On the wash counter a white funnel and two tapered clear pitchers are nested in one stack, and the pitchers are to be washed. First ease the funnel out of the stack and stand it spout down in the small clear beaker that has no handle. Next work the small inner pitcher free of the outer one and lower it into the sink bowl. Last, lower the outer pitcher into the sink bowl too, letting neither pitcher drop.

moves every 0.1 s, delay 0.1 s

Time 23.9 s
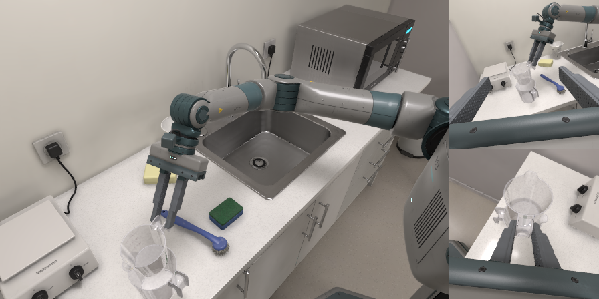C541 R461646353474580447410499543028e540612445 L506605278444522580583506556128e574667205

hold
R507499508500502500500
R513501518500504501500
R522503533499508501500
R530504546499511501500
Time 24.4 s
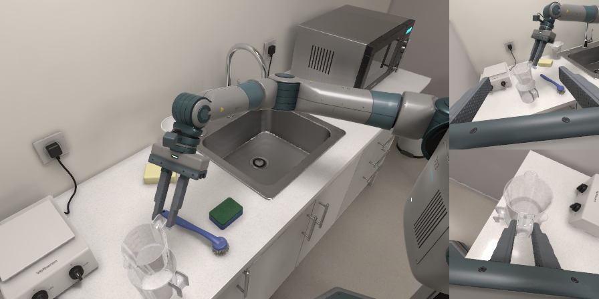C541 R462646355473580447411499545028e541612447 L506605278444522580583506556128e574667205

R536505555499513501500
R540506559499515501500
R542507561499515501500
R543507562499516501500
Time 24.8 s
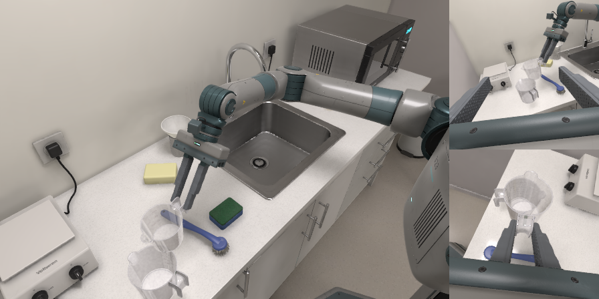C541 R471648371464579451418498556028e551615465 L507605278444522580583506556128e574667205

R543506563499516501500
R542506563499516501500
R542506563499515501500e556502549
R543507563499515501500e559502546
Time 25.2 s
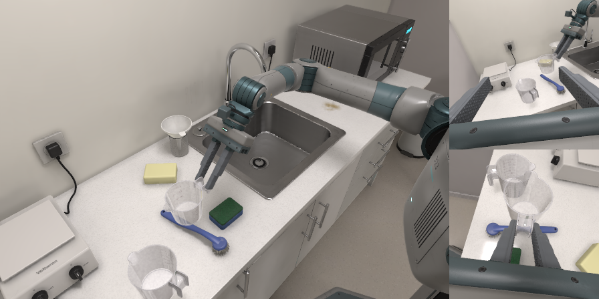C541 R484650390455578457429497570028e566617484 L507605278444521580583506556128e574667205

R543506563499516501500
R543506563499516501500
R543506563499516501500
R543506564500516501500
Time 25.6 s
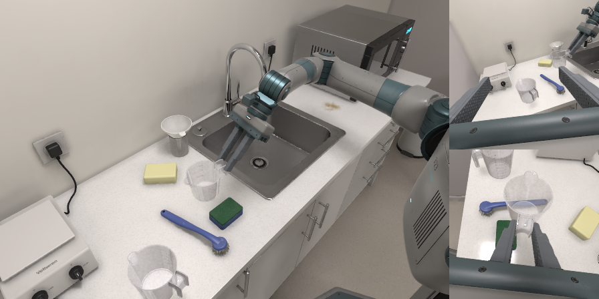C541 R497652410447577465442497581028e586618498 L507605278444522580583506556128e573667205

R543507564499516501500e571500527
R543506564499516501500e573497523
R543507564499516501500e575496519
R543508564500516501500e577496516
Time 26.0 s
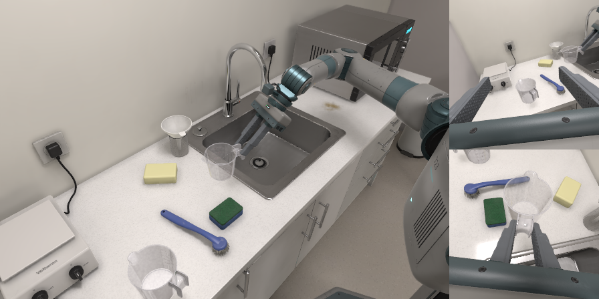C541 R510654430440576474457497590028e608619508 L507605278444522580583506556128e574667205

R540512564500517501500e576497512
R537517564499518502500e573497506
R531527562499519502500e566497503
R523536560499520502500e554502500
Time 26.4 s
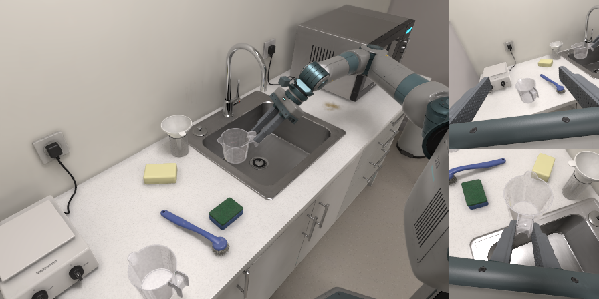C541 R523658450435575485474498597028e633618512 L507605278444522580583506556128e574667205

R513546554500520501500e534507499
R504555548500520501500e518512499
R494561541500519501500
R488565534500518502500
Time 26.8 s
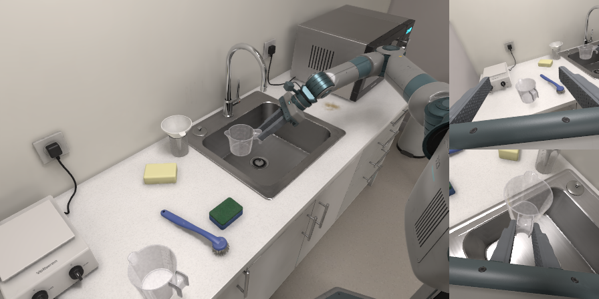C541 R528671468432574498496499600028e647619512 L507605278444522580583506556128e574667205

R484566528499517502500
R482567525499516502500
R481567523499516502500e472536494
R481567522500515502500
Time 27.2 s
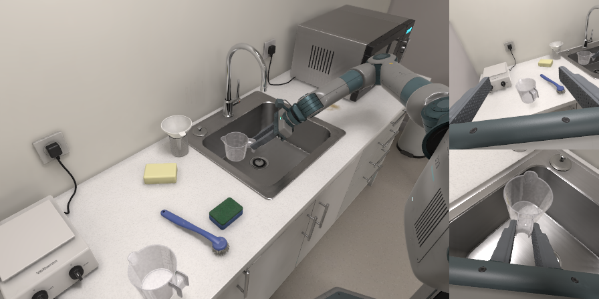C541 R523692478432573510515500599028e642627511 L507605278444522580583506556128e574667205

R484563518
R488557513
R493545508
R496534504500501500500
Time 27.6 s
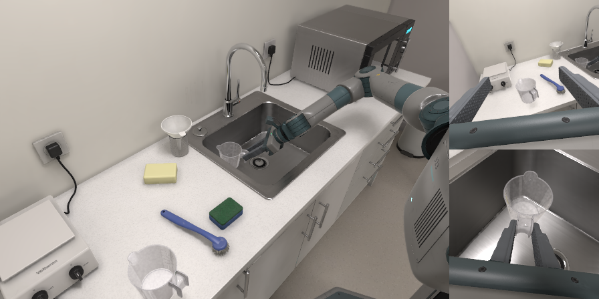C541 R518712485433572519527500596028e635638509 L506605278444522580583506556128e574667205

R499524502
R499518500
R500512500
hold
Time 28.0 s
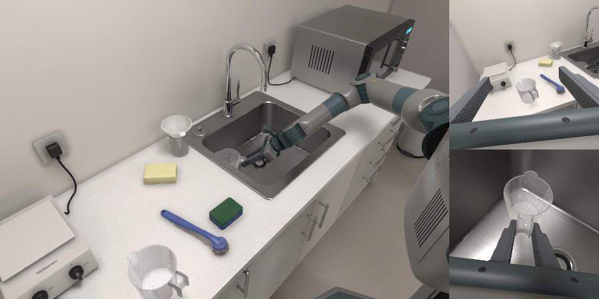C541 R516722486433572519528500596028e633644507 L507605278444522580583506556128e574667205

hold
hold
hold
R501500500500500500529
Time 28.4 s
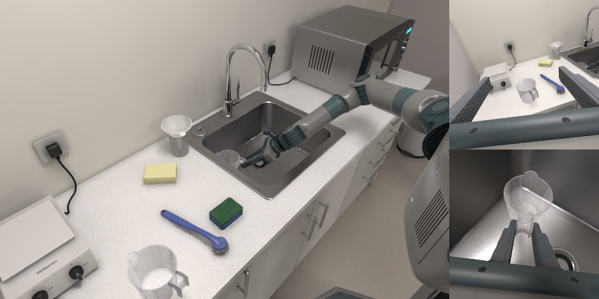C541 R516723486432571519528500596028e633645507 L507605278444522580583506556128e574667205

R501499501
R501498501
R502496500
R506489499
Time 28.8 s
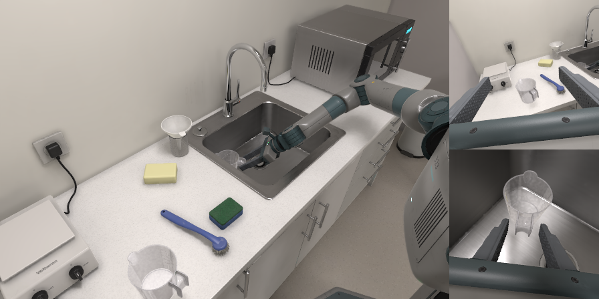C541 R516723486432571519528500596057e633645507 L506605278444522580583506556128e574667205

R509481498e506487504
R513471497e510481506
R515463495e513477507
R515452495500498500500e517473508
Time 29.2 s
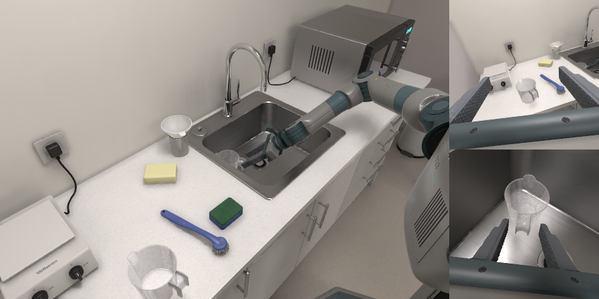C541 R519718485432571520528500596057e635641508 L507605278444522580583506556128e574667205

R515443494500496500500e519468508
R513434495500495500500
R511430492500495500500
R506431483500494500500 L501499500
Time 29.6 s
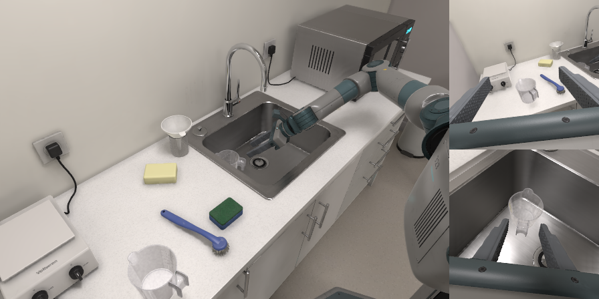C541 R523700484432571517525500597057e641632510 L507605278444522580583506556128e574667205

R500436471500494500540
R491448457500493500540
R483462445500493500540e460503499
R477476437500494500530e444511496
